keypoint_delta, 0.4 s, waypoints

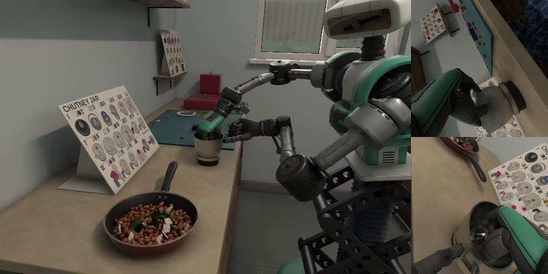R 23 388 1017, -4 100 6, -80 0 -60, 17, tips 15 25 124, 15 71 125, 6 44 63, -10 42 56, -22 41 51. L 90 352 1032, -92 30 -25, 26 0 -97, 12, tips 15 -28 124, 15 -65 125, 7 -45 63, -10 -43 56, -22 -41 51. Base. Camera 1244, 1 32 95, 100 -3 0

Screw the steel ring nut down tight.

R493502498506500480520500530t502516496i502484496m500501500r499501500l500501500 L499500501497500511503499489t505464484i507535484m500500500r501501500l500500500 B499500500
